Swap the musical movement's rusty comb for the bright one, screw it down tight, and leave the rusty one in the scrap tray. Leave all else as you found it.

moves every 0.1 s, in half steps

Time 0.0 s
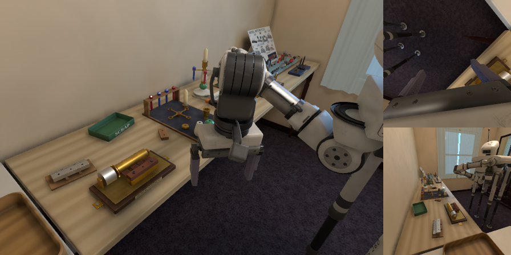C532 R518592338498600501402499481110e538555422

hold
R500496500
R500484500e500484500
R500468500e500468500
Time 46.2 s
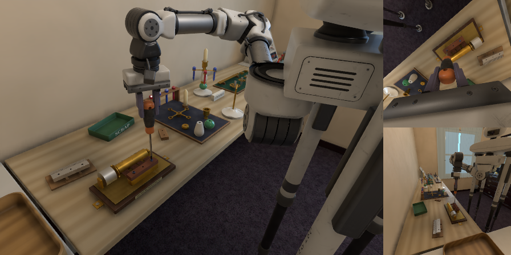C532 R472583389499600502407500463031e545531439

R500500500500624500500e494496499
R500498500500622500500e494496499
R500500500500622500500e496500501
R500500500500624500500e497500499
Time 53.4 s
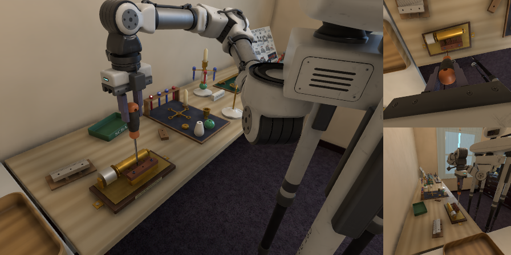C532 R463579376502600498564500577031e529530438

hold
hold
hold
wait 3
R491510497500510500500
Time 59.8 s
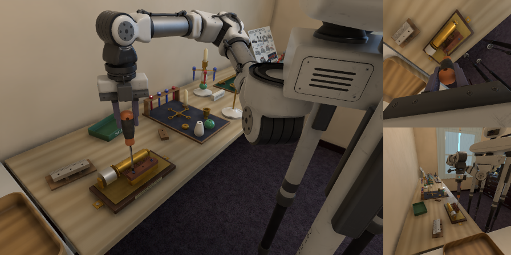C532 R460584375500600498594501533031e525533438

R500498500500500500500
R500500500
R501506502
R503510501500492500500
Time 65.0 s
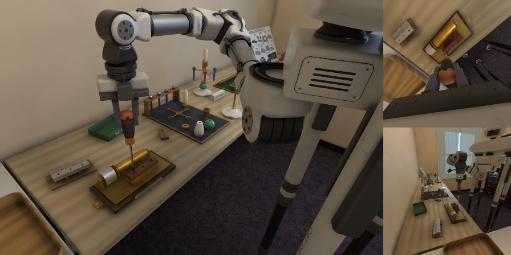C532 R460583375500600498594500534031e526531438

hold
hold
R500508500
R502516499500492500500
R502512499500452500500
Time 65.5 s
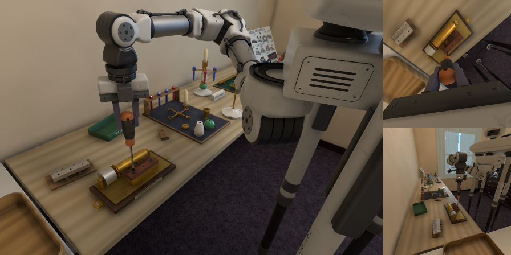C532 R460585375500600498594500535031e526532438

R500506500500408500500
R500506500499382498500e472560512
R500506500499376498500e474552508
R500506500500376500500e491520504
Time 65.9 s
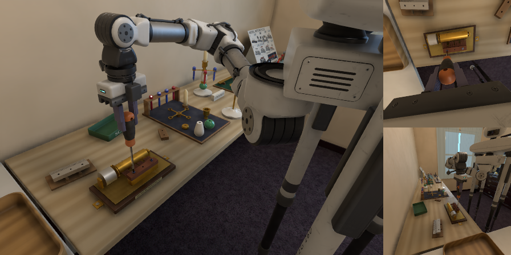C532 R460585375501600499546500589031e521541440

R500506500499376498500e493506500
R500506500499376498500e497498499
R500506500500376500500e499496498
R502506499500376500500e499498498
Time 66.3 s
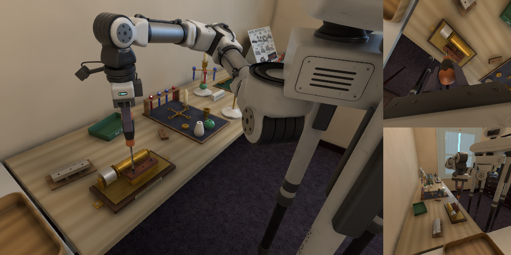C532 R460585375502600500462500593031e520541439

R502506499500376500500e499500498
R500506500499374498500e496508501
R500506500499374498500e503496501
R500506500499376498500e498506501
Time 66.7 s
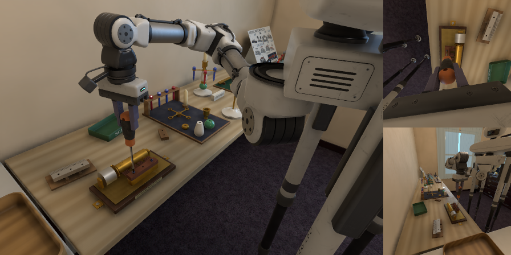C532 R460585375501600502405500530031e520540439

R502504499500376500500e502500499
R500504500500376500500e499514503
R500504500500374500500e507502503
R500504500500374500500e499514503
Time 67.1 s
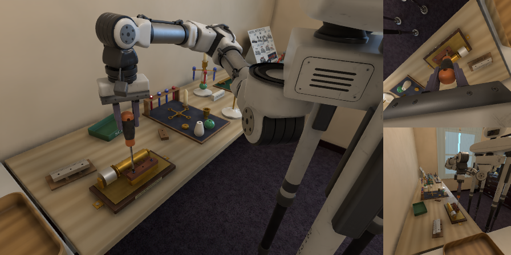C532 R460585375499600502416500446031e521541440

R500504500500376500500e507502503
R500504500500376500500e502512503
R500504500500376500500e507502503
R500504500500376500500e503514505
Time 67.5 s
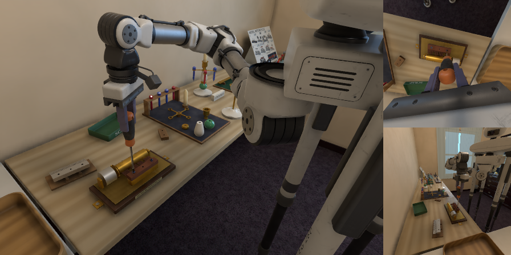C532 R460585375498600501487501401031e521542440

R500504500499384498500
R500498500499424498500e491528504
R500494500499476498500
R502492499500542500500
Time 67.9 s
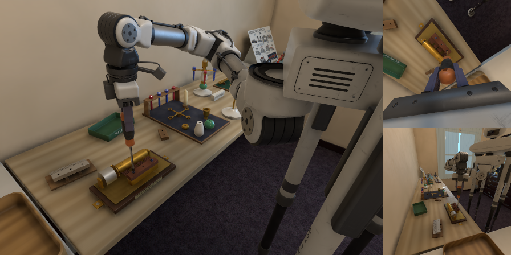C532 R460584375498600500539500408031e520546441

R502494499500592500500e516456494
R500498500500616500500e522440490
R498498501500622500500
R500498500500622500500
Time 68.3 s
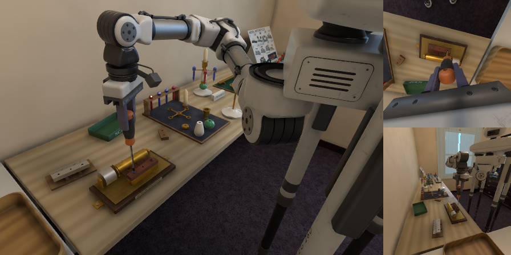C532 R460584375498600501467500405031e524536439

R500498500500622500500
R500500500500622500500e500482493
R500500500500624500500e493504500
R500500500500624500500e496502501
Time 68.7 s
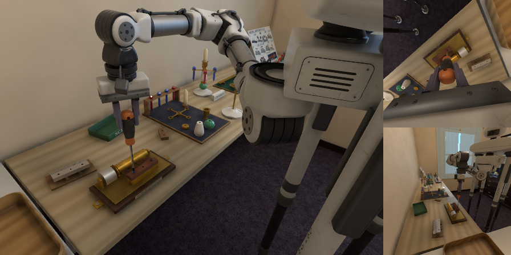C532 R460583375500600502407500464031e524531437

R500500500500622500500e496502501
R500498500500622500500e501492497
R500500500500622500500e497500499
R500500500499624498500e500500500
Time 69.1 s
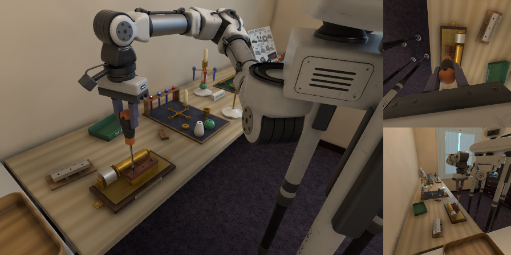C532 R460583375501600502412500548031e524531437

R500500500499624498500e499500498
R500500500500622500500e504502502
R500498500500622500500e506498501
R500500500500622500500e504502502
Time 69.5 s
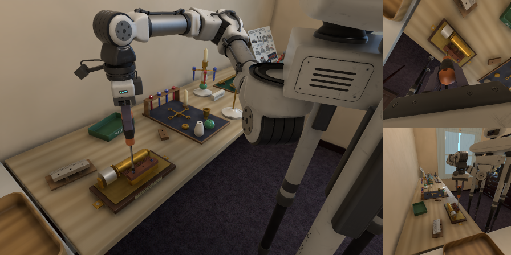C532 R460583375502600500480501598031e524531437

R500500500500624500500e502508503
R500500500500624500500e504504502
R500498500500624500500e509492499
R500498500500622500500e507502503
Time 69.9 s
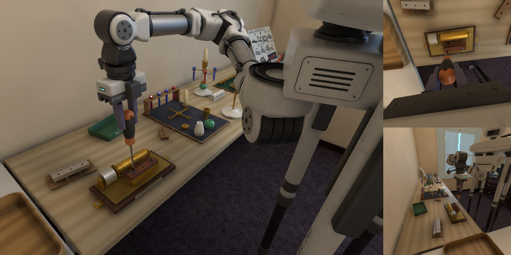C532 R460583375501600499563500578031e525531437

R500500500500614500500
R500500500499574498500
R501500502500530500500
R500500500
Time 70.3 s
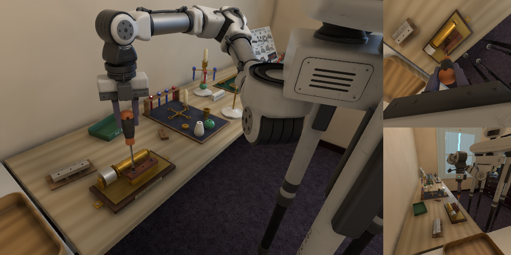C532 R460583375501600498594500534031e527529437

hold
R500500500500500500500
R500506500
R501512502500492500500
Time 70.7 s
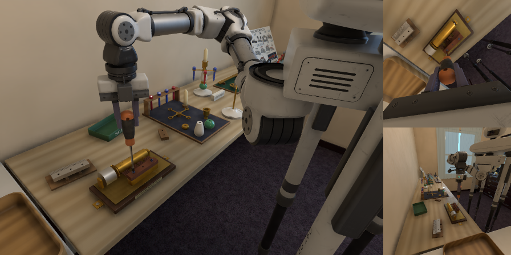C532 R460584375500600498594500534031e527529437

R501510502500452500500
R500504500500408500500
R500504500500382500500e472556512
R500504500499376498500
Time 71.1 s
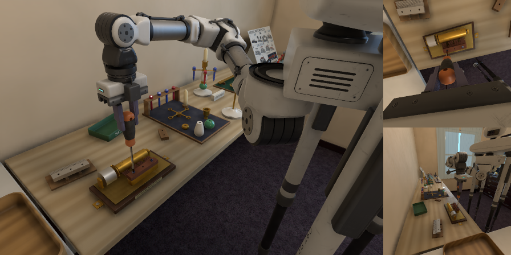C532 R460585375501600499555500583031e523537439

R500504500499376498500e483528504
R500504500500376500500e488516501
R502504499500376500500e494502499
R502504499500376500500e492506498
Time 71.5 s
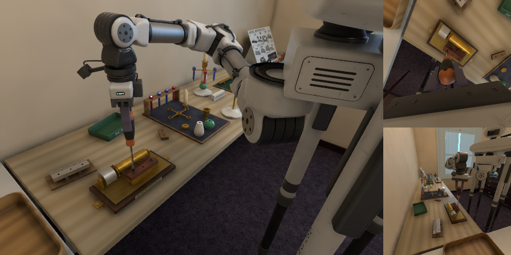C532 R460585375501600500472500596031e521541440

R500504500500376500500e498494497
R500504500500374500500e499498498
R500504500500374500500e501494497
R501504497500376500500e497504499
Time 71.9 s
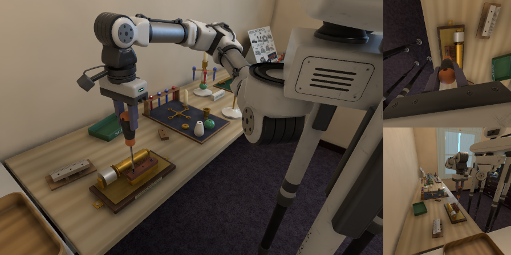C532 R460585375501600501408500540031e521540439

R502504499500376500500e500502500
R500504500500376500500e498508501
R500504500499376498500e500504500
R500504500500376500500e500508500
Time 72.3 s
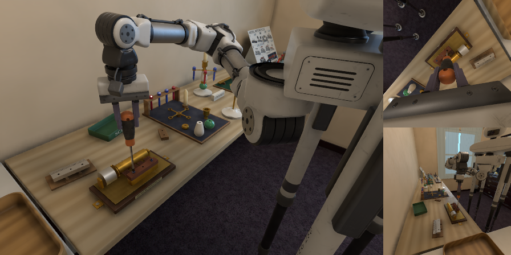C532 R460584375499600502410500456031e521541440

R502504499500374500500e504506502
R500504500500374500500e502510503
R500504500500376500500e504506502
R500504500500376500500e501510502
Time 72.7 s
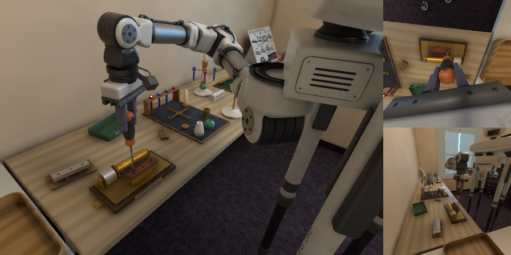C532 R460584375498600501476500403031e521542440

R500504500500376500500e504506502
R500504500500384500500e498518504
R500498500500424500500
R500492500500476500500
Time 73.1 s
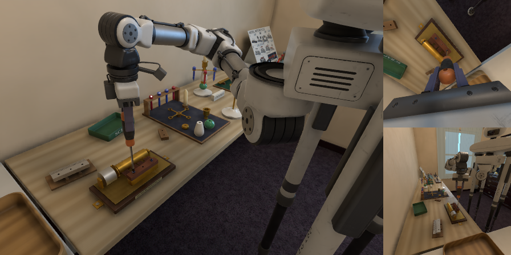C532 R460584375498600500540501408031e521545441

R500492500499542498500e507476496
R500494500500592500500e516452492
R500496500500618500500e521440488
R500498500500622500500e515454490
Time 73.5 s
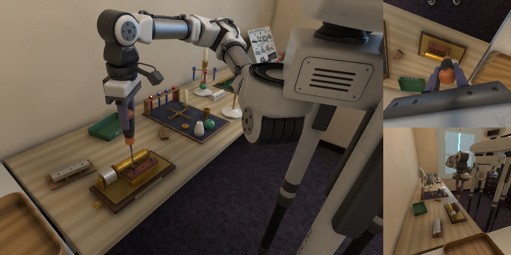C532 R460583375498600501477501403031e523537439

R500500500500622500500
R500500500500622500500e504474492
R500498500500622500500e504476492
R500500500500622500500e496496498
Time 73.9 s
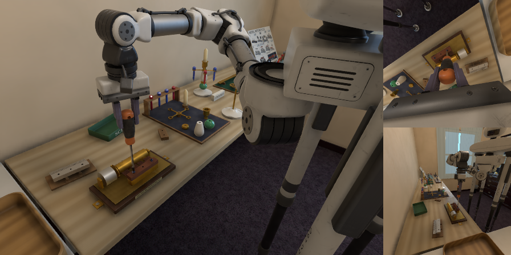C532 R461583375500600502411501454031e525531437

R500500500500624500500e498494497
R499500498500624500500e494500499
R500498500500622500500e494508502
R500500500500622500500e498502501
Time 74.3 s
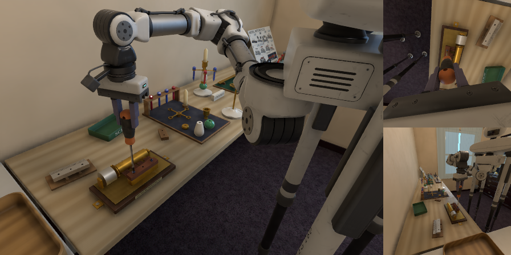C532 R460583375501600502408500538031e524531437

R500500500500622500500e498502501
R500500500500624500500e502498499
R500500500499624498500e503502501
R500500500499624498500e504502502
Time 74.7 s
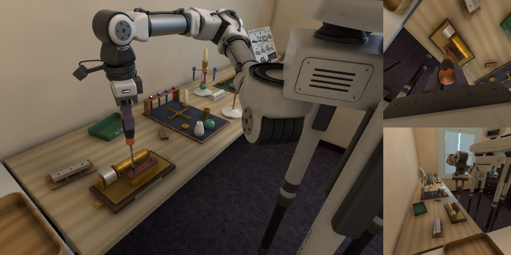C532 R460583375503600500470501596031e524531437

R500498500500622500500e506496501
R500498500500622500500e505504504
R500500500500622500500e507502503
R500500500500624500500e505508504
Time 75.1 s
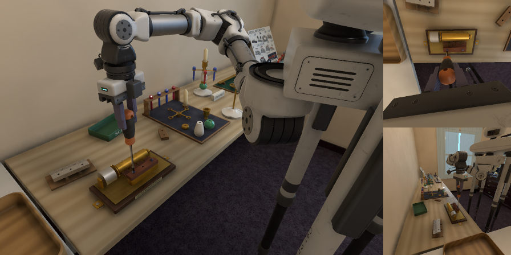C532 R460583375502600498554500584031e525531437

R500500500500624500500e507496500
R500500500500614500500e502508503
R500500500500574500500e499512506
R500500500500530500500
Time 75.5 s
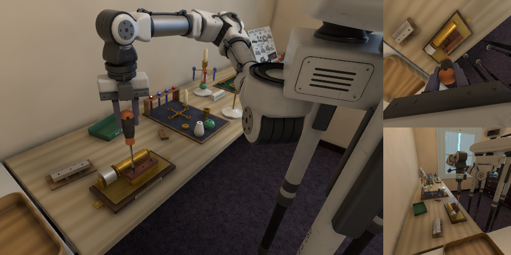C532 R460583375500600498594500534031e525532438

hold
hold
R502506499
R503512501500492500500
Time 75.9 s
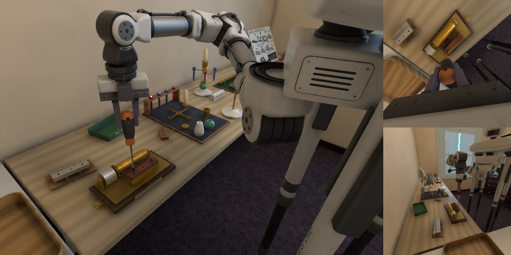C532 R461584375500600498594500534031e525533438

R501510502500454500500
R500504500499412498500
R500504500499388498500e474552508
R500504500499384498500e482528502
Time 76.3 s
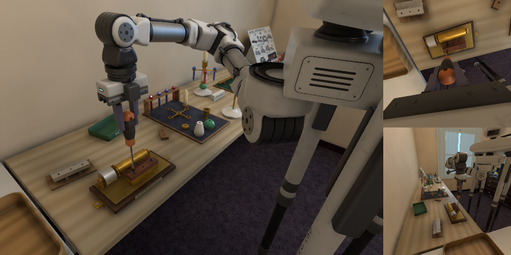C532 R460584375501600499558501581031e522540440

R502504499499382498500e492514503
R502504499500382500500e493500497
R502504499499382498500e494502499
R500504500499382498500e498492497
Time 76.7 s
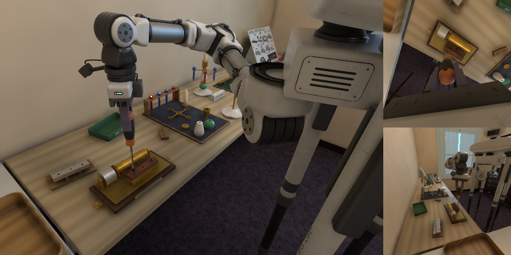C532 R460584375502600500480500598031e521541440

R500504500499382498500e494502499
R502504499499382498500e499496498
R502504499500382500500e497504499
R502504499500382500500e502498499
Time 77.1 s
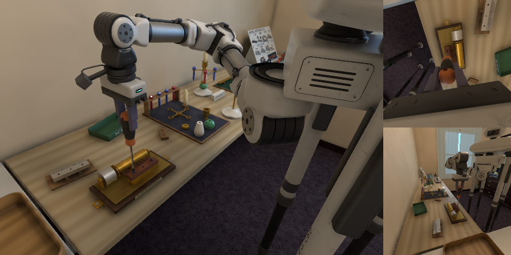C532 R461584375501600502414500551031e520540439

R502504499499382498500e496510501
R500504500499382498500e499500498
R500504500499380498500e498508501
R502504499499380498500e506498501
